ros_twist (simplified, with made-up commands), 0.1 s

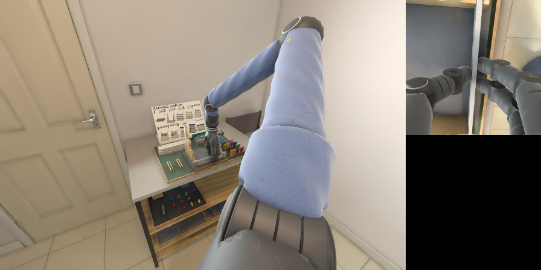R 418 -817 65, -3 3 -100, -82 57 4, 1, tips 0 -12 176, 15 12 178, -15 12 178. Base. Head -62 28. Camera 95 -90 653, 41 -77 -48, -88 -47 0

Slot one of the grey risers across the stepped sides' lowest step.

twist: {linear: {x: 0.000, y: 0.000, z: 0.000}, angular: {x: 0.00, y: 0.00, z: 0.00}}
gripper: {position: 0.004}
thumb: {thumb_x: 0.000, thumb_y: -0.015, thumb_z: 0.002}
index: {index_x: 0.000, index_y: 0.016, index_z: 0.002}
middle: {middle_x: 0.000, middle_y: 0.016, middle_z: 0.002}
cmd_vel: {linear: {x: 0.000, y: 0.000}, angular: {z: 0.00}}
head: {pan: 0.00, tilt: 0.00}
